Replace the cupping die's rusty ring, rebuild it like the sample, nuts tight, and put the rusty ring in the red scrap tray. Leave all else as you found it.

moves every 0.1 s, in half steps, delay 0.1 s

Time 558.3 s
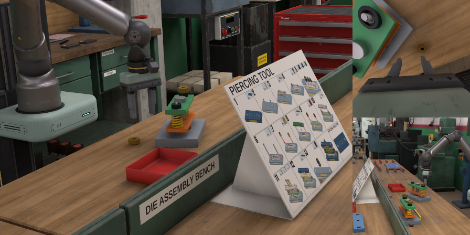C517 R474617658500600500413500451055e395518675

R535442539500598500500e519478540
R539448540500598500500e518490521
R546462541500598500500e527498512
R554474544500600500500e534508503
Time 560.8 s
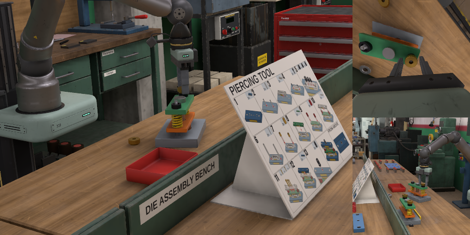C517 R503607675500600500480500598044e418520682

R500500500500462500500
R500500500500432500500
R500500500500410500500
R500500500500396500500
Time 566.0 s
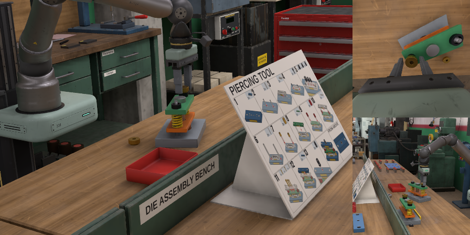C517 R503607675500600500441500420043e416526674

R500500500500610500500e501494508
R499500498500610500500e502498504
R500500500500608500500e499502498
R500500500500608500500e500502496
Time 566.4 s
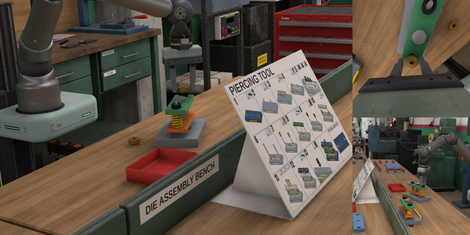C517 R503607675500600500400500490043e416524677

R500500500500610500500e501498502
R501500502500608500500e501498502
R498500501500598500500
R500500500500580500476
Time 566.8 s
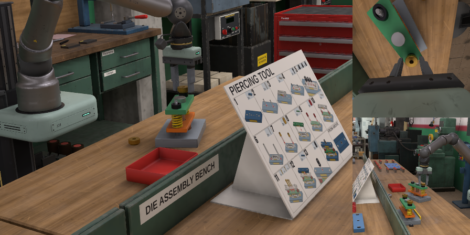C517 R503607675500600500425500566043e416524677

R501500502500544500500
R502500499500506500500
R502500499500466500500
R502500499500430500500
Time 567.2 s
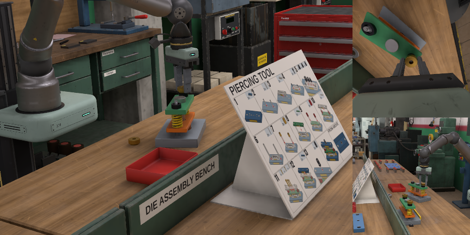C517 R503607675500600500442500582033e417522679

R502500499500406500500
R502500499500396500500
R502500499500390500500
R502500499500388500500
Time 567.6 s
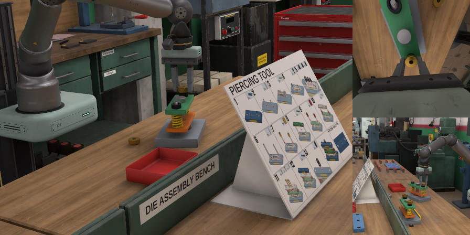C517 R503607675500600500403500525033e416526673

R502500499502388499500
R502500499502388499500
R504500498500388500500
R504500498500388500500
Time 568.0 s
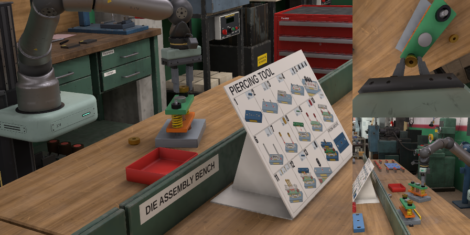C517 R503607675500600500417500444033e414533666

R504500498502388499500
R504500498502388499500
R504500500501390497500e500540474
R504500500501388497500
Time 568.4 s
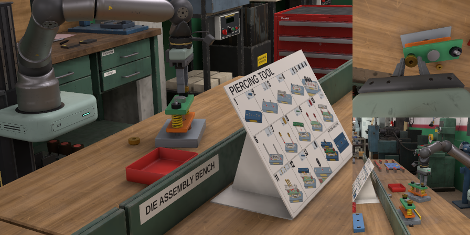C517 R503607675499600500486500401033e414540661

R504500500501388497500
R504500500502388499500
R504500500502388499500e504536483
R503500501502390499500
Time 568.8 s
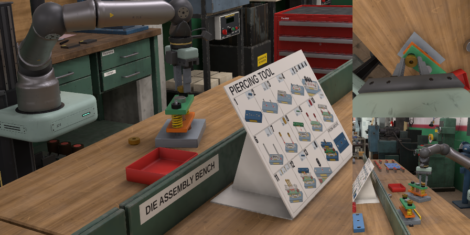C517 R503607675499600500564500423033e415548657

R503500501502390499500
R503500501502388499500e502514495
R503500503502388499500
R503500501502388499500e502502499
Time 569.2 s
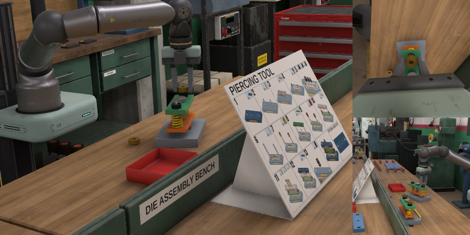C517 R503607675500600500600500496033e415553655

R503500501502388499500e501496502
R501500502500392500500
R501500502500402500500e499494503
R501500502500416500500
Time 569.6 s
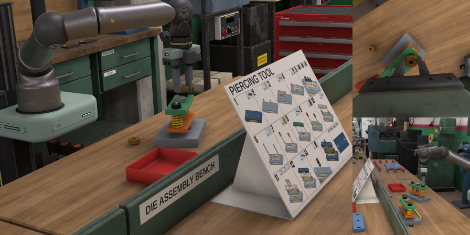C517 R503607675500600500571500571033e416554654

R501500502500452500500
R501500502502484499500
hold
hold
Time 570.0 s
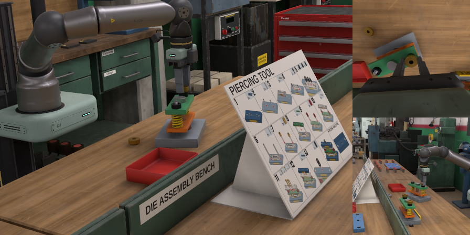C517 R503607675500600500546500589033e415553654

R501500502500502500511
R501500502500510500500
R500500500502538499500
R499500498502570499500
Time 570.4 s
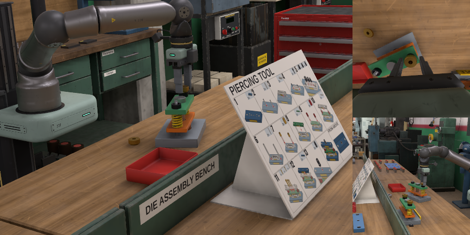C517 R503607676500600500552500585044e416553655

R500500500500592500500
R500500500500602500500
R500500500500608500500
R500498500500610500500
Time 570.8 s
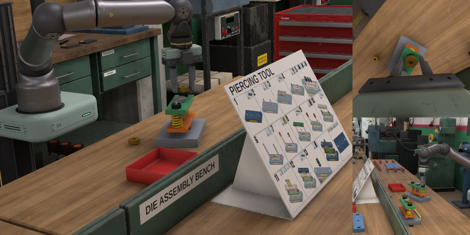C517 R503607675500600500595500530044e415547657

R500498500500608500500
R500500500500608500500e499472518
R500500500500608500500
R500500500500610500500
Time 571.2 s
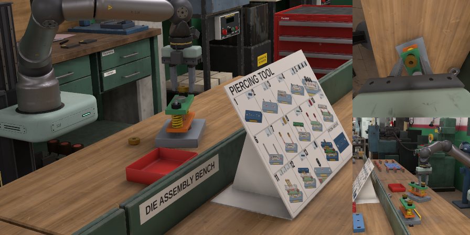C517 R503607675500600500586500450044e414540661

R500500500501610502500
R500500500501610502500
R500500500500608500500
R500498500500608500500
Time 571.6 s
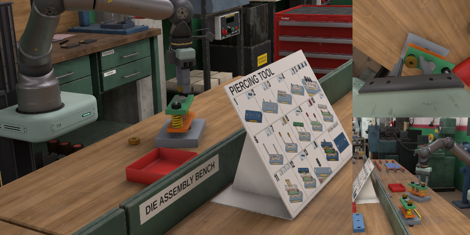C517 R503607675500600500520500402044e415533667

R500500500500608500500
R500500500500608500500
R500500500500608500500
R500500500500608500500e506480524
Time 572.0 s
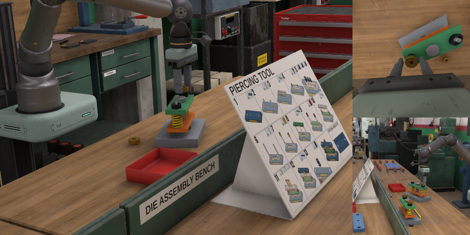C517 R503607675500600500441500420044e415526673

R500500500500610500500e503490512
R500498500500610500500e501498502
R500500500500608500500e500500500
R500500500500608500500e501498502
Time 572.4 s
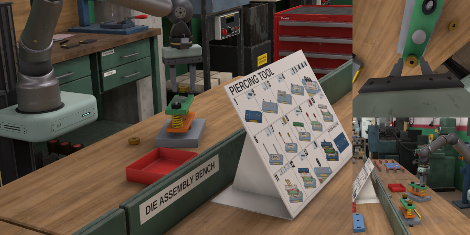C517 R503606675500600500400500490044e416524677

R500500500500610500500e500500500
R500500500500608500500e498504496
R500500500500598500500
R500500500500580500476
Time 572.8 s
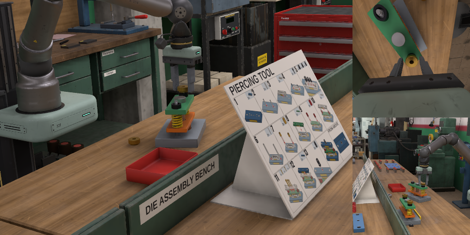C517 R503607675500600500425500566044e416524676

R501500502500544500500
R499500498500506500500
R500500500500466500500
R500500500500432500500
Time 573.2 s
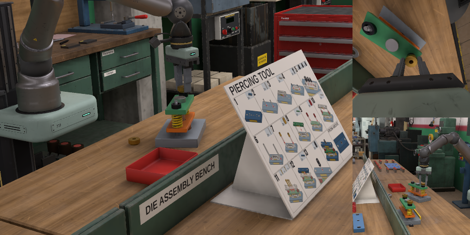C517 R503607675500600500442500581033e417522679

R499500498500408500500
R501500497500396500500
R501500497500392500500
R501500497502390499500
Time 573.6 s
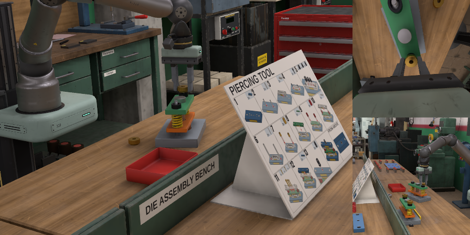C517 R503607676500600500403500523033e416527673

R501500497502392499500
R504500498500392500500
R504500498499392498500
R504500498499390498500
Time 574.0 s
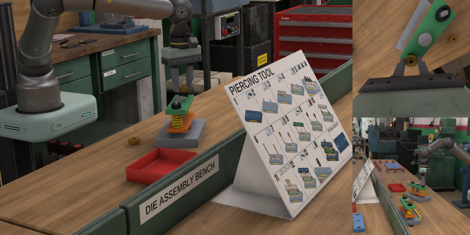C517 R503606676499600500417500444033e414534666

R504500498499390498500
R504500498502390499500
R504500498502390499500e502540475
R504500500501392497500
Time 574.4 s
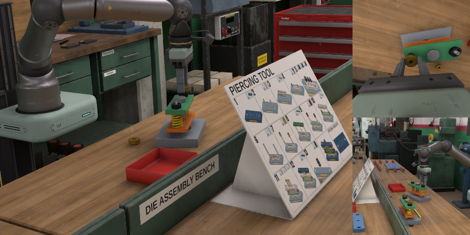C517 R503606675499600500487500401033e414541661

R504500500501392497500
R504500500502390499500
R505500502502390499500e505538482
R505500502502390499500
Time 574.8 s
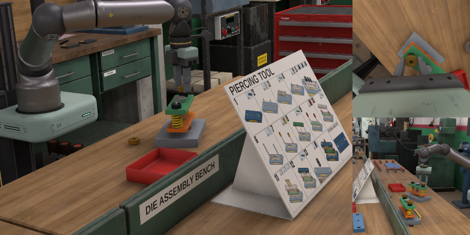C517 R503606675500600500565500424033e415548657

R503500503502390499500
R503500503502392499500e501506497
R503500503502392499500
R503500503500390500500e501498502
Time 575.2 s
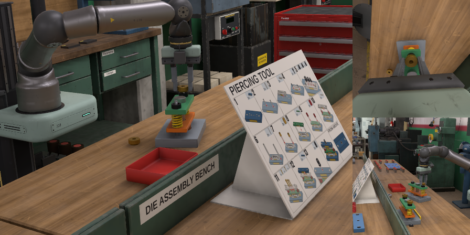C517 R503606675500600500600500497033e415553655

R502500504500390500500
R502500504500392500500e501498502
R501500502500402500500e502492504
R501500502500418500500
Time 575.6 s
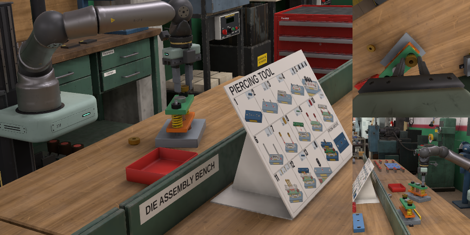C517 R503606675500600500570500571033e415553655

R501500502500452500500
hold
hold
hold
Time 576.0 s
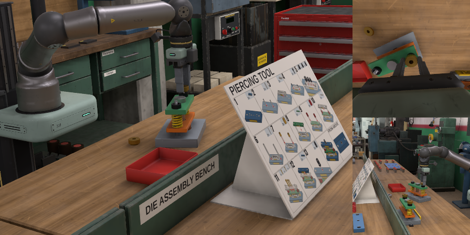C517 R503606675500600500546500589033e415554654

R501500502500502500511
R501500502500508500500
R500500500500536500500
R499500498500570500500
R500500500500592500500
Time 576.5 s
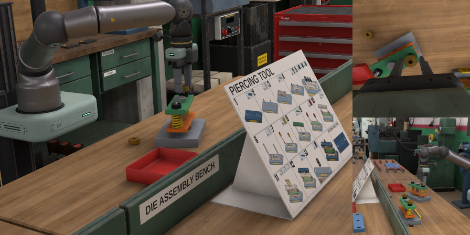C517 R503606675500600500557500582044e415552655

R500500500500604500500
R500500500502608499500
R500500500500608500500
R500500500501608502500
